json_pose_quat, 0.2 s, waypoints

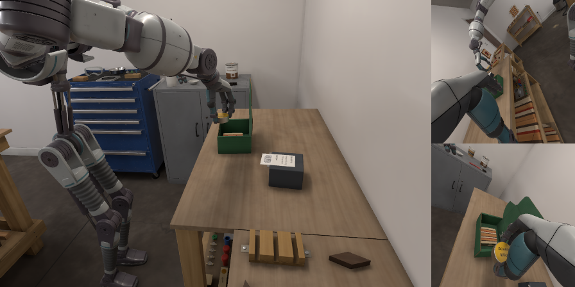R 659 -117 191, 5 -2 -100, 50 86 0, 50, tips 22 22 153, 30 93 155, 6 92 155. L 412 395 213, 30 -9 -95, -21 96 -16, 119, tips 21 14 152, 30 -130 153, 6 -130 154. Base. Camera 729 -1082 559, -9 89 -45, 100 7 -6
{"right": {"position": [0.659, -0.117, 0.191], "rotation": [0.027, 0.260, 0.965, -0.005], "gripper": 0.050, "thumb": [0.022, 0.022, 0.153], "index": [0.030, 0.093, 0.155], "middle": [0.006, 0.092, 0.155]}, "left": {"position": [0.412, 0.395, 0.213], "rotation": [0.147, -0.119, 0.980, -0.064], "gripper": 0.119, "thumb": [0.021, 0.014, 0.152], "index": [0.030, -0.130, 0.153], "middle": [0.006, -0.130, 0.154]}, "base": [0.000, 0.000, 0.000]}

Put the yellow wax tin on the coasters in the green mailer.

{"right": {"gripper": 0.036, "thumb": [0.023, 0.033, 0.152], "index": [0.030, 0.086, 0.154], "middle": [0.006, 0.088, 0.154]}, "left": {"position": [0.411, 0.395, 0.213]}, "base": [-0.001, 0.008, 0.000]}
